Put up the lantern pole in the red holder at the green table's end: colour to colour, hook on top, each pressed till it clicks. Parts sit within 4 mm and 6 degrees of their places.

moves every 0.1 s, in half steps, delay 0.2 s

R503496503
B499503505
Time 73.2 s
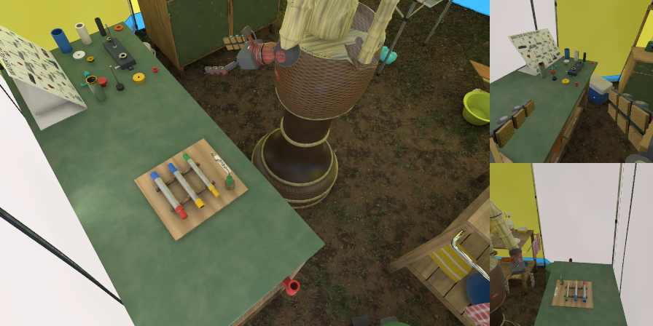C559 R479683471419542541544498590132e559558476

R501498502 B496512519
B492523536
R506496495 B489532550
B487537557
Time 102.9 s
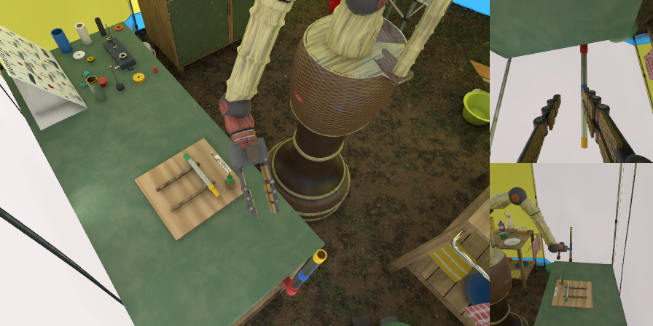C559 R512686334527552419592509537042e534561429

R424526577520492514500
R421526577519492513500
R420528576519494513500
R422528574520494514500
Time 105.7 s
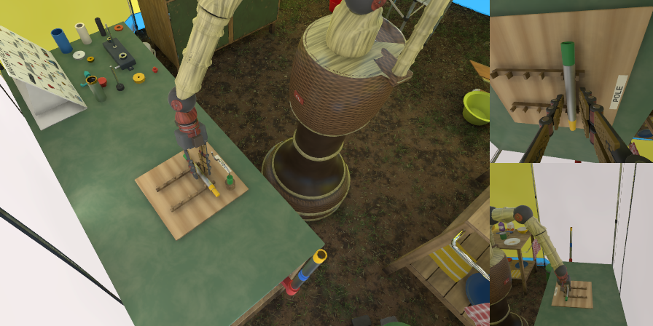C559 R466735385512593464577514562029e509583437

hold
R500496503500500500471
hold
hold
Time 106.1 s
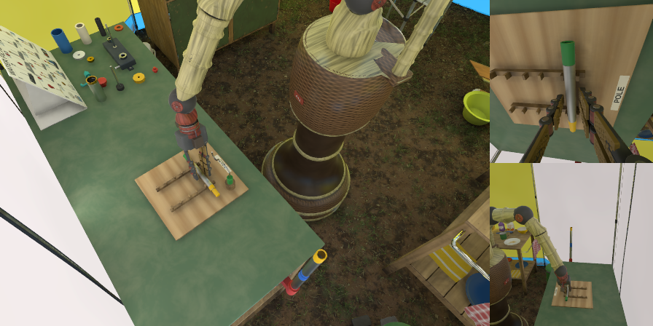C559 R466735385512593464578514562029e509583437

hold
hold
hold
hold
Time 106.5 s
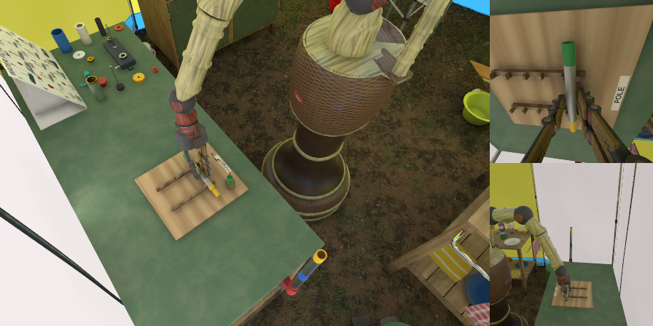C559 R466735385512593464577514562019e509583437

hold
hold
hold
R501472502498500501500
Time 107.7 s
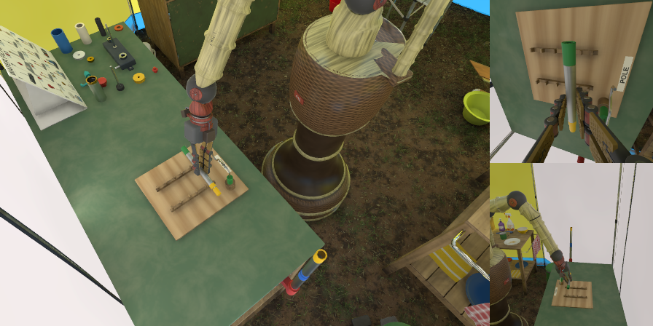C559 R470712374486592463568536564017e531560434

R542420442501490537500
R545420442501490537500
R549420444501490534500e574480496
R552420447502488533500e562472488
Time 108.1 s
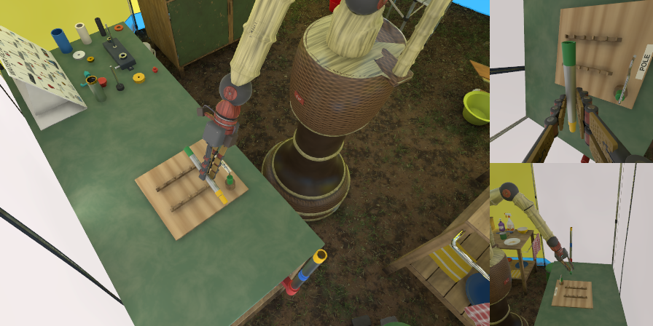C559 R479695361463585461551553568017e552554435

R553422448504488534500
R554422447504488534500
R559422448505486533500
R559420448507484532500
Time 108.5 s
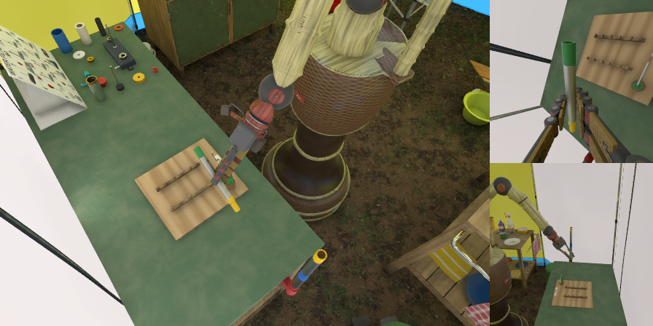C559 R490678348446573459530562572017e566547434

R557420447508484530500
R556422448511484530500
R557422447511482530500
R556422445512480529500
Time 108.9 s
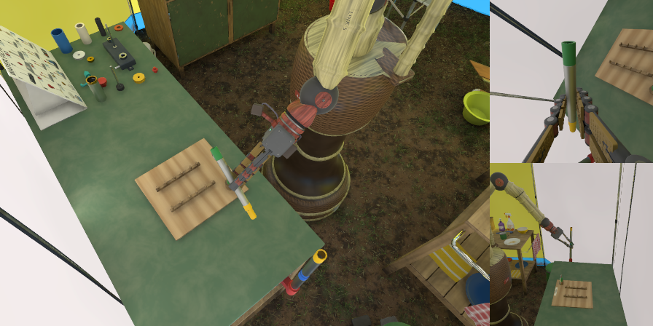C559 R503662336434561456506562578017e576542433

R556420445514480528500
R555422444514480528500
R556424443515480526500
R556424443517480525500
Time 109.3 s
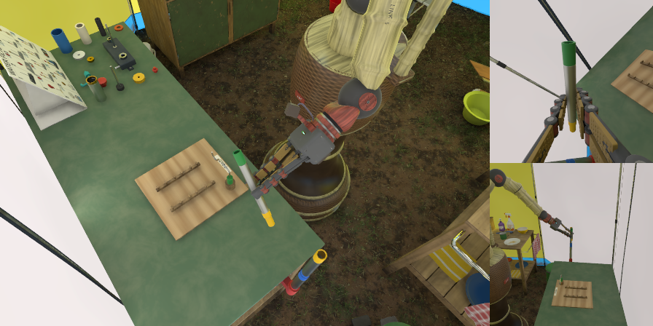C559 R515645324428551452482553583017e584538432

R556422443517478525500
R557426444517478525500
R559428446520478525500
R559436446521478524500
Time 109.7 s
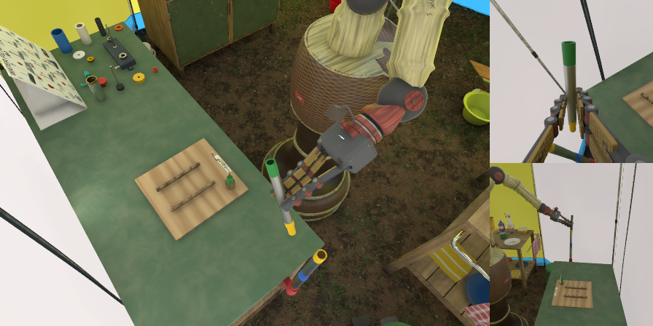C559 R528629311427543447460536584017e589535430

R554442447518478524500
R548460455517480522500
R541476464516482521500
R528498478513484518500
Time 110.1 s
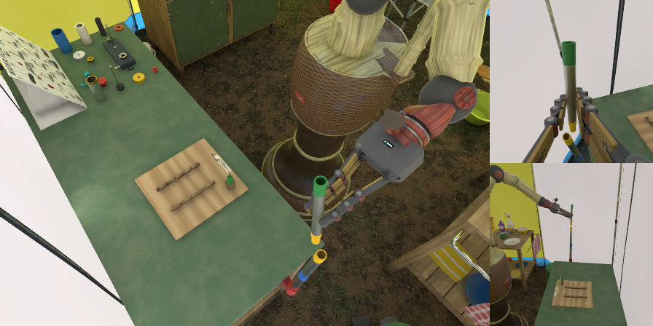C559 R539618300428539443444517581017e593534428

R515514490509488513500
R506512498
R503502503501498502500
hold
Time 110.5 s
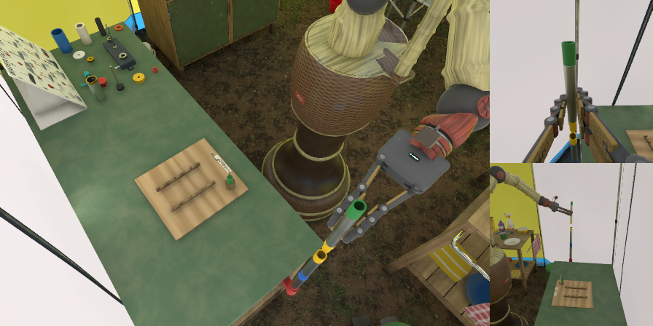C559 R545617294430536439434500576017e594536425

hold
R501510504
R500524503
R500530503
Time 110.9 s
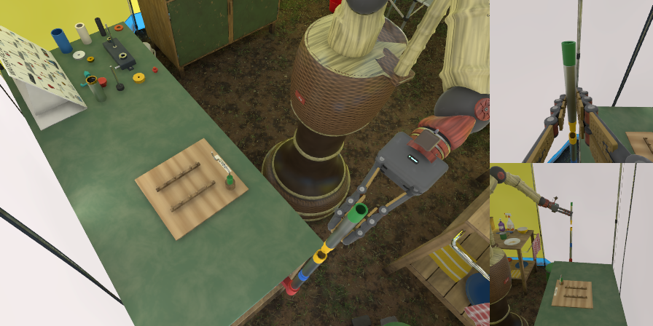C559 R545618294430536438434500575017e595536425

R503528503
R501528504
R501526504
R501526504
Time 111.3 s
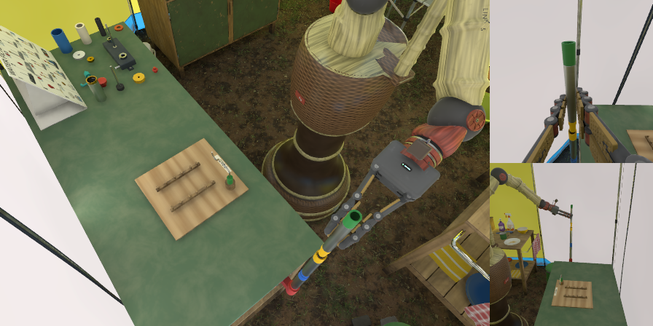C559 R545626294430536438434499575017e594539421

R501526504
R501524504
R501520504
R501514504
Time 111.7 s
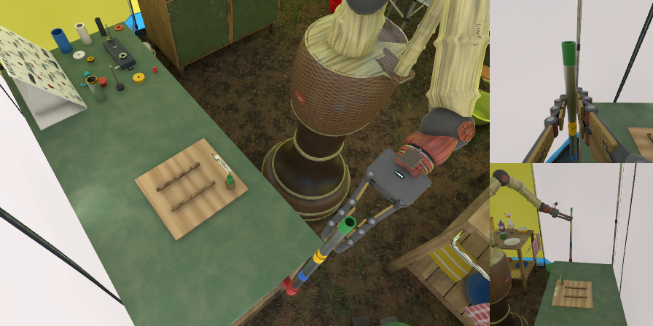C559 R545632294430536438434499575017e594542419

hold
hold
hold
R500506506
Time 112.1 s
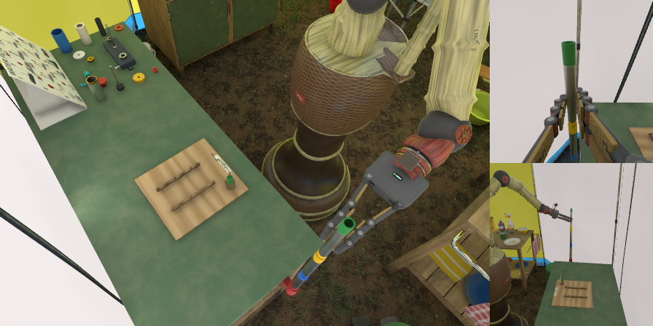C559 R545633294430535438434500575017e594542418

R500498506
R500494506
R501490507
hold
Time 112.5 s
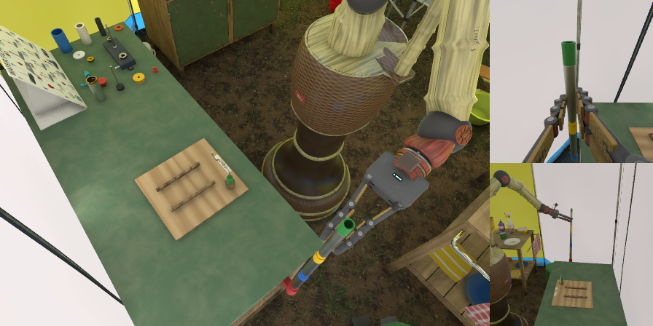C559 R545633293430535438434500575017e594542418

hold
hold
R501490504500500500525
hold
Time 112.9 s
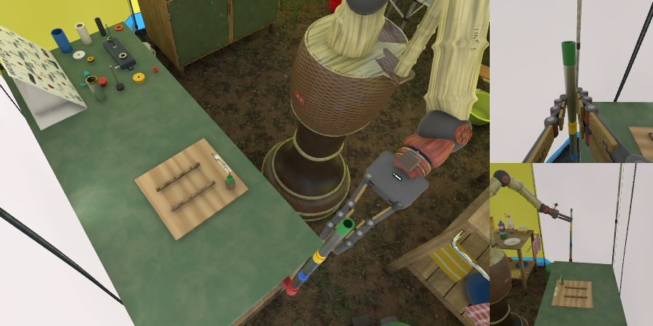C559 R545633294430536438434500575017e594542419

hold
hold
hold
hold
hold
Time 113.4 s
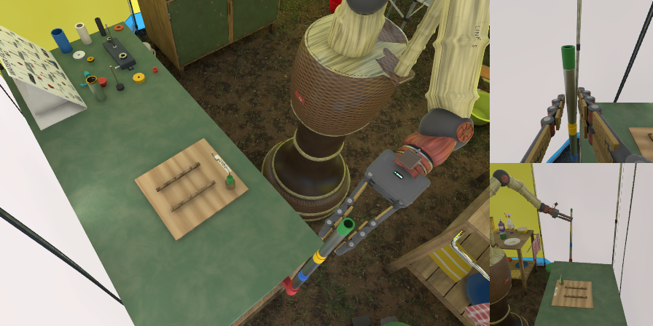C559 R545631294430535438434500575034e594541419

hold
hold
hold
R517488520
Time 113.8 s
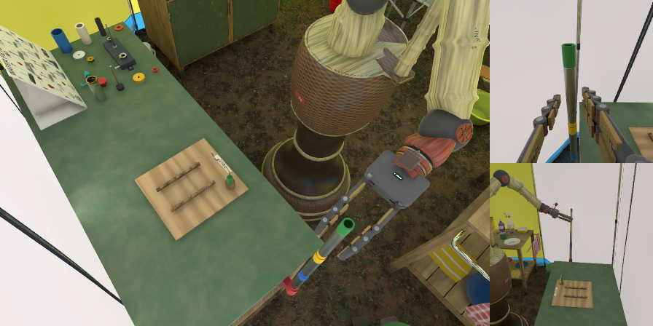C559 R545632294430536438434500575043e594541419

R533482532
R537480542
R530490549502502496500
R512510556505504493500
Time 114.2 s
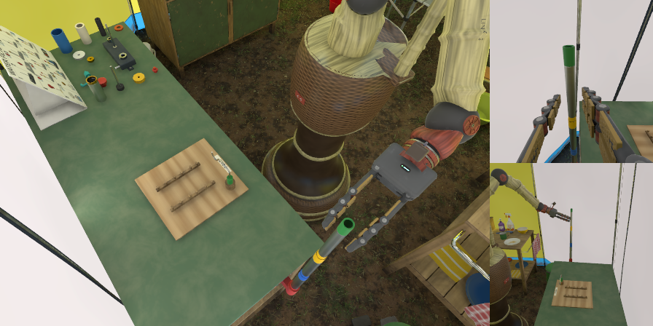C559 R550629299430535438434500575043e597538424

R492532560506506492500
R474552568508506491500
R464564574508508491500
R461566577505508490500
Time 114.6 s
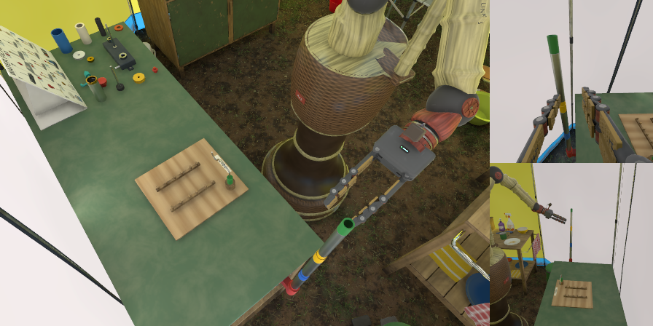C559 R551634310430541441436501577043e597536428

R461568577506508489500
R461566574508506491500
R461566574508506491500
R461568574506508489500
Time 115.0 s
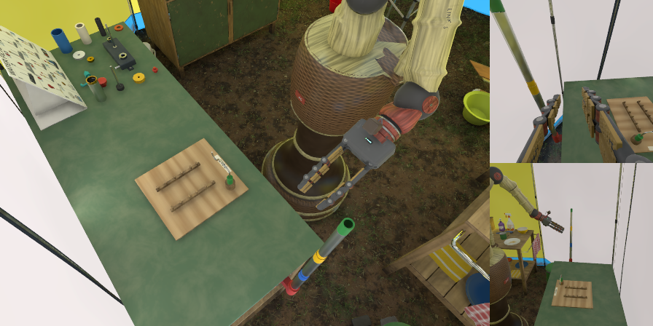C559 R541652327431550448440501580043e592537431

R461566574506508489500
R461566574508506491500
R461566574508506491500
R460570573506508492500
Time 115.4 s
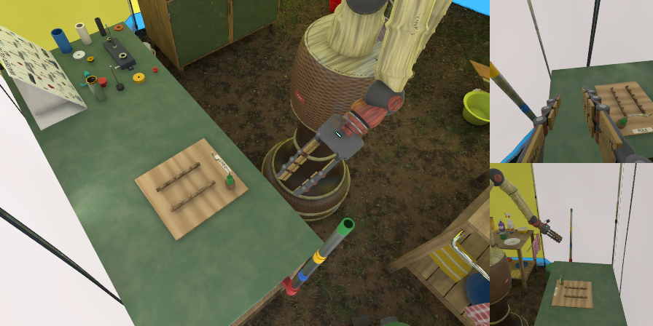C559 R533665341432557453444502583043e589539432

R459570571506508492500
R460570573506506489500
R460566573506506489500
R460566573508508491500
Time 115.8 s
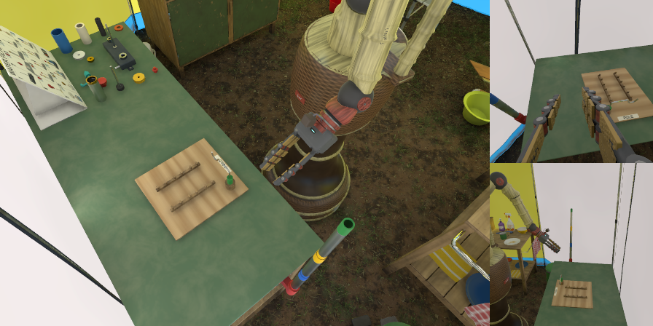C559 R523683357435565460448502586043e580545431

R460568573508508491500
R460570570505506490500
R459570565505506490500
R457566557506506492500
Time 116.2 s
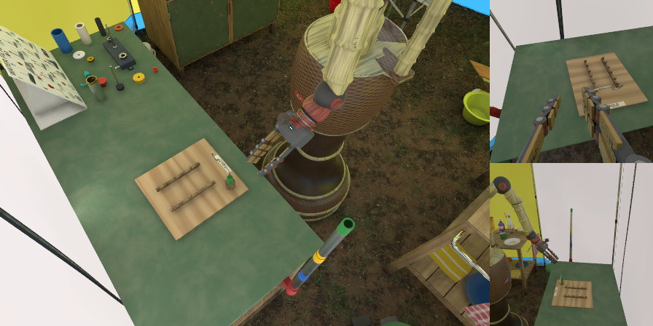C559 R513699372438571466453501588043e571552430

R458562543506506492500
R466552525505504493500
R475536508503504497500
R489516502
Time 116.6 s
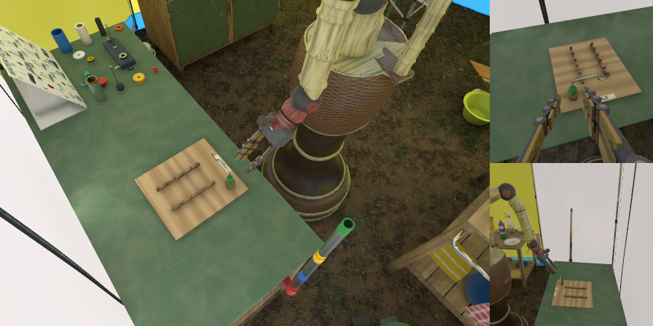C559 R505712381442576471456500590043e563559428

R498502501500500500500
hold
hold
R491510492500500500489
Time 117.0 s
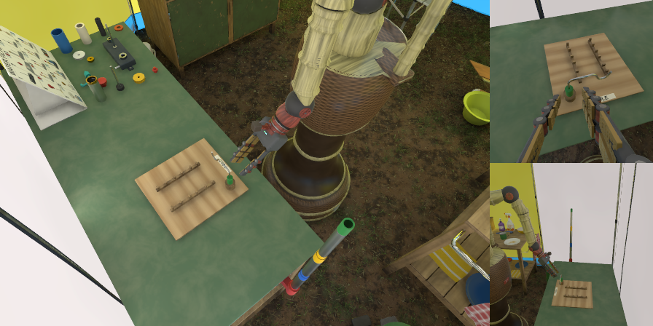C559 R503716381442577472457500590043e559563426

R481526485
R476534481
R477532486
R481524493
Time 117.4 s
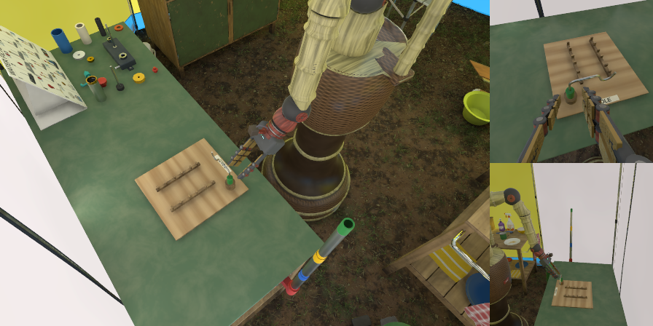C559 R499721378442577473457500590040e556568423

R485518498
R486514496
R489514496
R493508498
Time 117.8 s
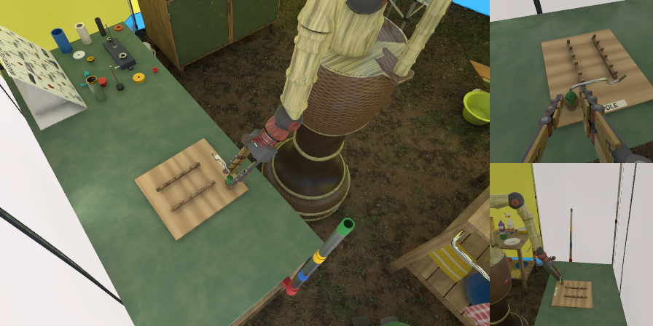C559 R495726376442577473457500590032e553574421

hold
hold
hold
R501496504500500500469
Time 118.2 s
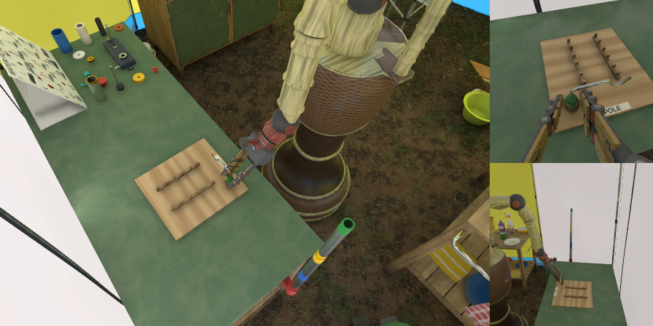C559 R494728375442577473457500590032e552575420

hold
hold
R501496502
hold
hold
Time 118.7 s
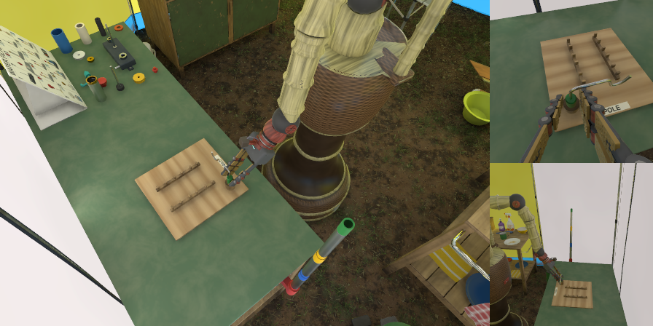C559 R494728376442577473457500590029e552575420

hold
hold
hold
hold
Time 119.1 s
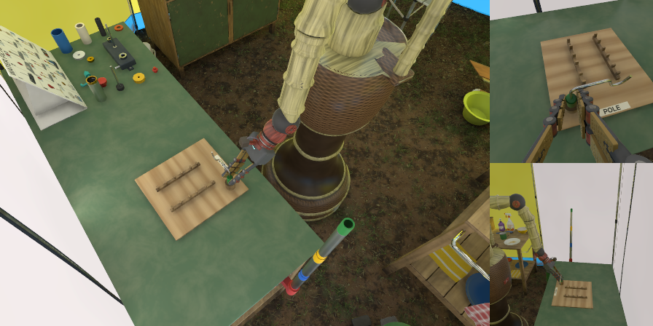C559 R494728375442577473457500590020e552575420

hold
hold
R500474503
R501450502
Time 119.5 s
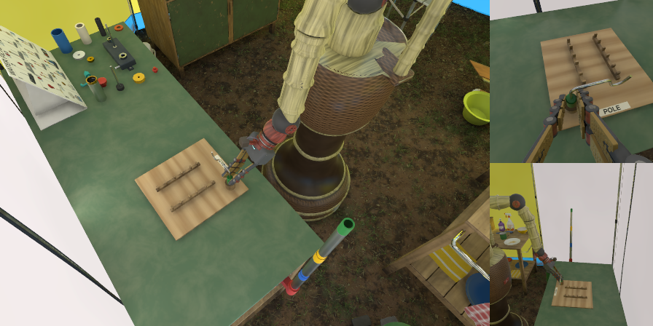C559 R494728375442577473457500590019e552575420

R502432499
R506424495
R514414480
R522406465
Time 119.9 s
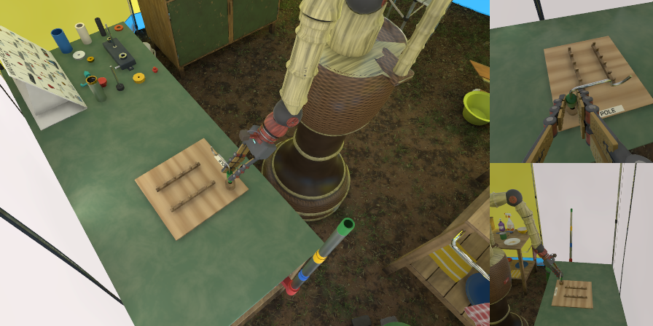C559 R495715375442577472457500590019e556564425

R527404455
R529404451
R529404448
R530406447
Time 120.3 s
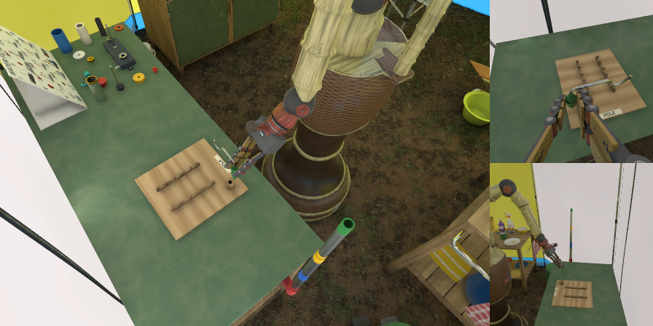C559 R500695366442577472457500590019e564549427

R530406447
R532406448
R532406448
R532406448500502500500
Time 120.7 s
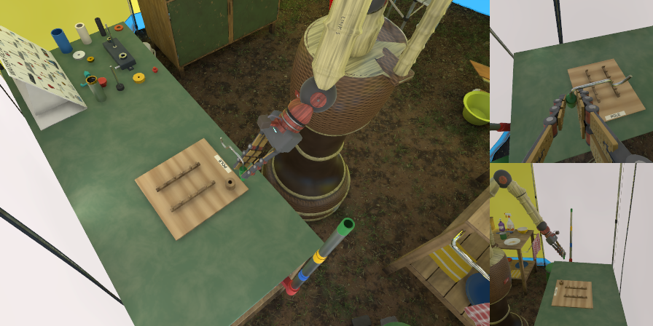C559 R506678355442577472457500590019e570540429

R533406447
R533408447
R530406447
R530406449
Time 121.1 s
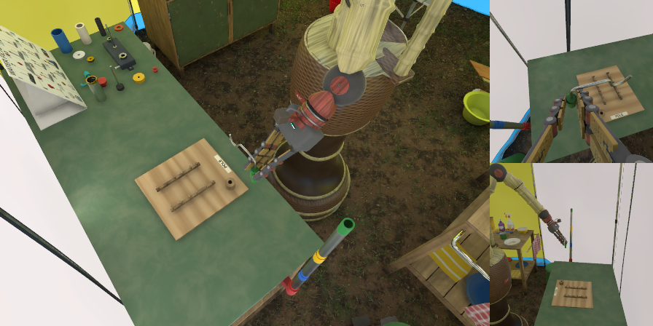C559 R514655342442577473458500591019e579530433

R532406448
R532408448
R532408448
R533406447
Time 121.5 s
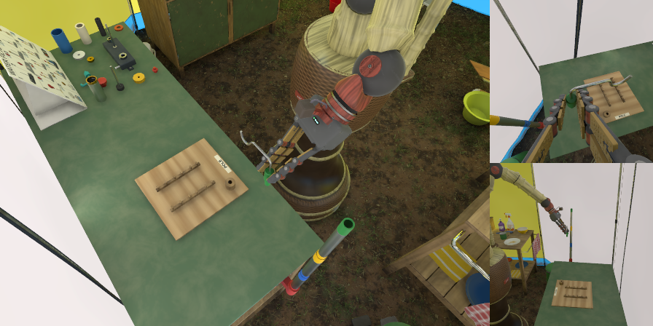C559 R521636330442577473458500591019e583526435

R532406448
R533408447
R533408447
R533408447
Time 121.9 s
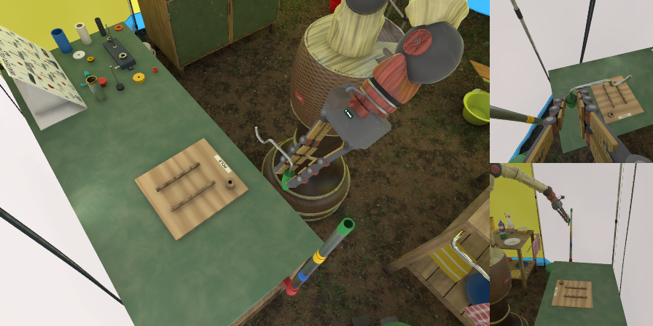C559 R528616318442577473458500591019e586526434

R533408447
R533410447500500503500
R535412445
R535418445
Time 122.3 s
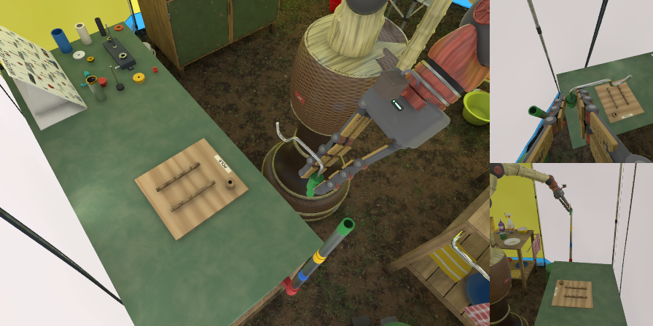C559 R535597306441577474458499591019e588528428

R531434451
R527456461
R517484474497500500500
R509508486
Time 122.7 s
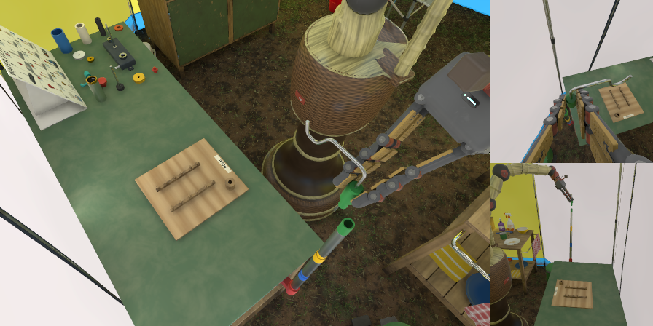C559 R542583294441576474458499591019e590534418

R504510499
hold
hold
hold
